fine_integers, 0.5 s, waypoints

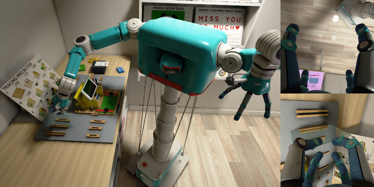R 571 -401 169, 29 -40 -87, -20 -91 36, 31, tips 0 -22 123, 22 0 123, 0 22 123, -22 0 123. L 266 390 464, 0 0 -100, 0 -100 0, 126, tips 0 73 123, 73 0 123, 0 -73 123, -73 0 123. Base. Camera 829 377 862, -61 -47 -63, -62 78 2
57149,-40111,16888,26981,-1960,4647,3051,0,-2205,12323,2184,0,12332,0,2186,12284,-2176,0,12322,26572,39037,46376,31415,5,-15,12610,0,7273,12312,7280,0,12308,0,-7279,12308,-7278,0,12309,0,0,0

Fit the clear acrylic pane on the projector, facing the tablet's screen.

56954,-40770,15904,27002,-2113,4852,2390,0,-1755,12323,1684,0,12332,0,1836,12283,-1726,0,12322,26550,39040,46371,31419,12,-7,12610,0,7273,12311,7281,0,12308,0,-7279,12308,-7279,0,12309,1,-12,0
